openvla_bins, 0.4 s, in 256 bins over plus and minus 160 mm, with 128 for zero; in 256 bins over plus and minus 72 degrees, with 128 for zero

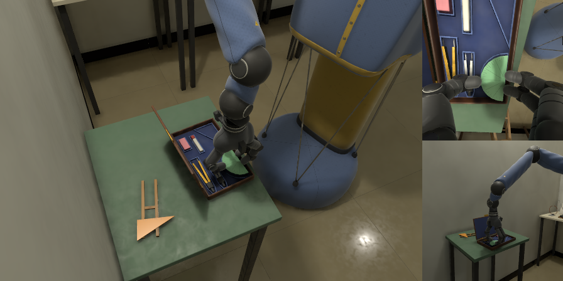R 59 65 994, 1 57 82, 88 -40 27, 41, tips 0 -32 159, 15 32 160, -15 32 160. Camera 844, 2 -62 -78

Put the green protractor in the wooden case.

128 128 128 128 128 128 79 128 124 128 128 131 128 128 132 128
